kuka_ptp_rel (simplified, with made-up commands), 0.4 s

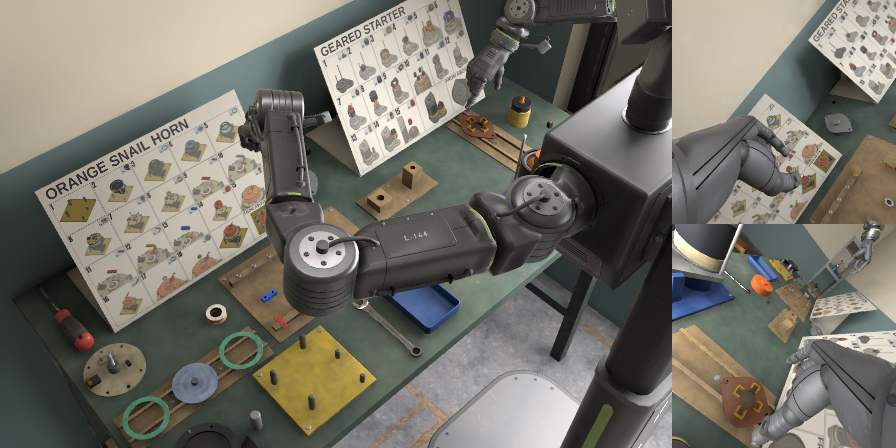R joints 83 56 -102 81 127 -58 -84, 526 -263 106, 7 0 -100, -1 100 0, 61, tips 13 -11 103, 13 89 104, 5 37 63, -8 33 55, -18 33 50. L joints 101 74 -95 107 82 -60 21, 534 323 271, 0 0 -100, -97 26 0, 14, tips 13 -21 104, 13 -58 106, 5 -37 62, -8 -34 55, -18 -33 49. Torso joints 765. Base. Camera -276 862 1164, 51 -43 -74, -66 -75 -1

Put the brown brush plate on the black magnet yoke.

R: PTP_REL {A1 -6.31, A2 -2.60, A3 1.33, A4 -4.49, A5 0.31, A6 2.72, A7 -4.41}
L: GRIP(14.3)
